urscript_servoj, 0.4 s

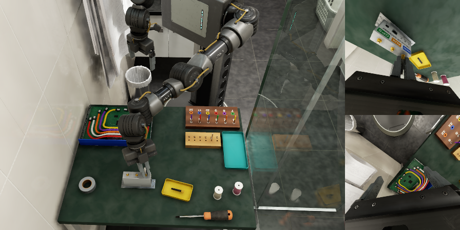R joints 142 -8 -129 101 -34 43 -158, 456 12 236, 0 0 -100, 0 100 0, 110. L joints 76 -1 -21 18 33 -87 41, 778 332 92, 15 36 -92, -92 39 0, 9. Torso joints 655. Camera 1111 763 1077, -47 -42 -77, -66 75 0
servoj([2.4767, -0.1327, -2.2503, 1.7611, -0.5986, 0.7445, -2.7576]) # right
rq_move(0) # right
servoj([1.3336, -0.0124, -0.3609, 0.3195, 0.5813, -1.5113, 0.7087]) # left
rq_move(234) # left
set_torso([0.655])

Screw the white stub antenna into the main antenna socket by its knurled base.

servoj([2.4781, -0.1317, -2.2490, 1.7640, -0.5986, 0.7430, -2.7561]) # right
servoj([1.1760, 0.0563, -0.3524, 0.6964, 0.6909, -1.6152, 0.2604]) # left
rq_move(255) # left
